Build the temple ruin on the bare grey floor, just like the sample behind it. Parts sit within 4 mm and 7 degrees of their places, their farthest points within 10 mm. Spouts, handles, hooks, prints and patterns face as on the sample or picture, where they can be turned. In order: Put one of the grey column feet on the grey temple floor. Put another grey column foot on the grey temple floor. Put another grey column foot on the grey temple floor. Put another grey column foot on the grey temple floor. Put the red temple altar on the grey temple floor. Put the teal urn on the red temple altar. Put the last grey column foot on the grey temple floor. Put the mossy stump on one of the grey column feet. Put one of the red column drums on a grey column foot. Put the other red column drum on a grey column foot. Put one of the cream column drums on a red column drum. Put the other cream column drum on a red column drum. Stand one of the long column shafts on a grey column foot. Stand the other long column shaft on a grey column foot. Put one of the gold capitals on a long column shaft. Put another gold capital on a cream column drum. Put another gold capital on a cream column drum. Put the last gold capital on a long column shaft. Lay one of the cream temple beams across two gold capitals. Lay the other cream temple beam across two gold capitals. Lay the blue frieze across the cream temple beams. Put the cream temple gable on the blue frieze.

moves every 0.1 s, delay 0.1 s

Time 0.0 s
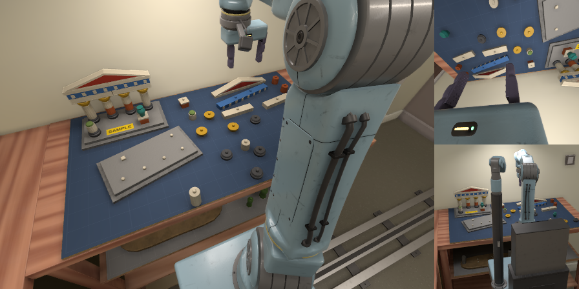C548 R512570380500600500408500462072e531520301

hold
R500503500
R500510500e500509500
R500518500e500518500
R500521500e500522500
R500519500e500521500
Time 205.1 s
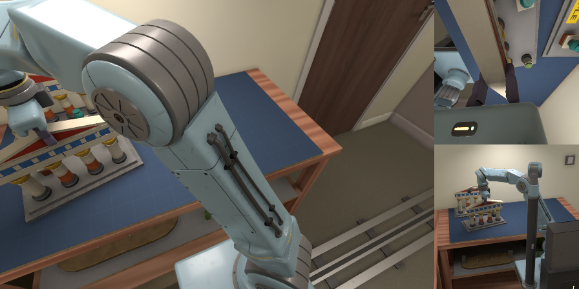C548 R410583331499600501443498582029e485531296

R500500500
R500499499
hold
hold
hold
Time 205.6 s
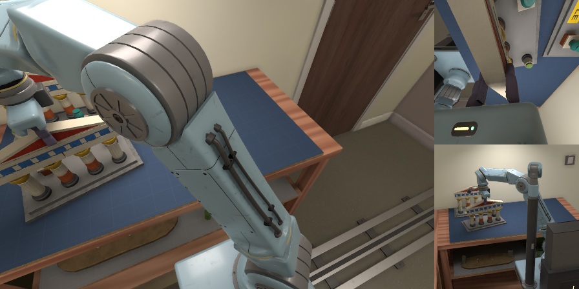C548 R410583330500600501443499582029e485531296

R500500501499500500510
R499500501500500500507
hold
R500500500
hold
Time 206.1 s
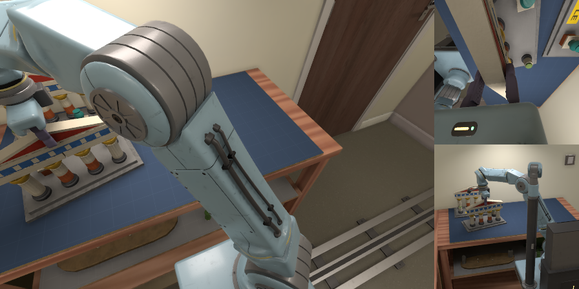C548 R410583331500600501443499582036e485531296

hold
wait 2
R499496501
R499492501
R500487501
R500483500
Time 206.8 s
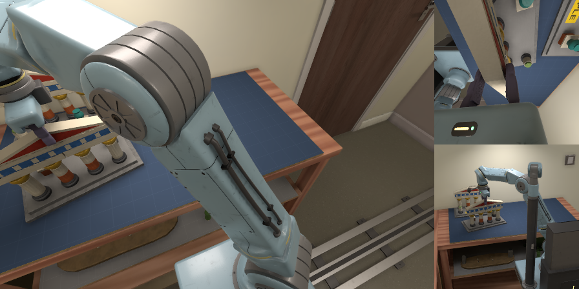C548 R410581331500600501443499582036e485531296

R500477500
R500472500
R500470500
R499471500
R499476500
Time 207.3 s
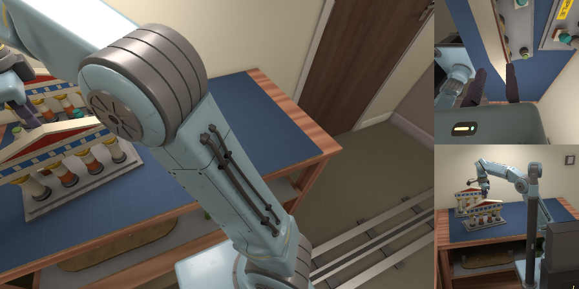C548 R410568331500600501443499582036e483532297

R500482500
R500490500
R500497500
hold
hold
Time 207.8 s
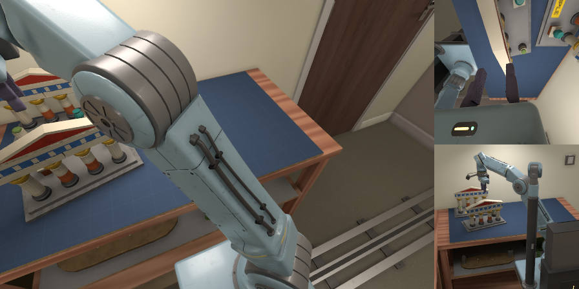C548 R410559331500600500443499582036e481534298

hold
hold
hold
hold
hold
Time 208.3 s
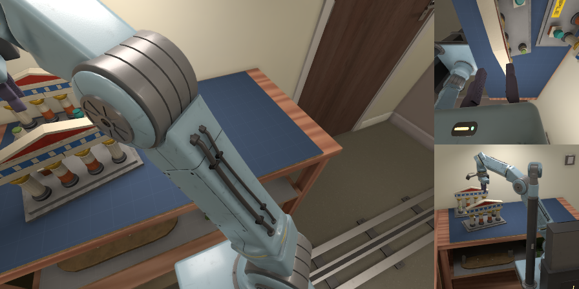C548 R410559331500600500443499582036e481534298

hold
hold
hold
hold
hold
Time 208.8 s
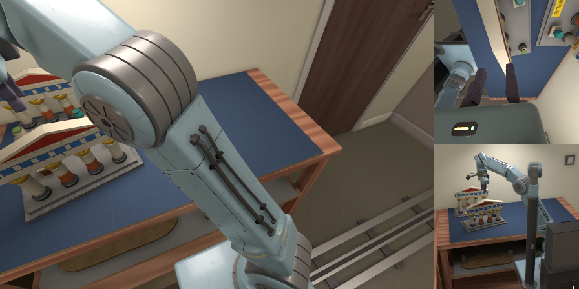C548 R410559331500600500443499582036e481534298

done
